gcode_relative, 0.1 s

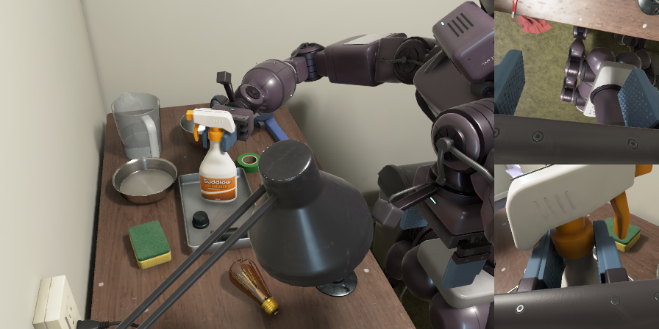R 727 -172 169, 53 85 0, 85 -53 0, 32. L 502 264 248, 0 0 -100, 0 -100 0, 94. Camera 827 612 681, -17 -79 -59, -98 21 0

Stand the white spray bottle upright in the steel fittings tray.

T1 G91 G1 X-0.1 Y-0.3 Z-0.9 A0.0 B0.0 C0.0 S0.6
